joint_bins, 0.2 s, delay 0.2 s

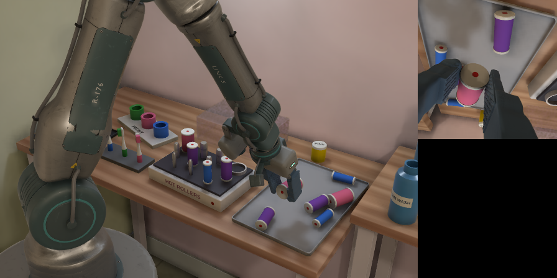R joints 26 18 133 61 12 -79, 479 -164 97, 42 0 -91, 7 100 4, 34. Torso joints 112. Base. Camera -367 -624 780, 68 53 -51, 60 -80 -2

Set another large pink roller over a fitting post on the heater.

121 125 120 79 142 189 69 128 128 128 128
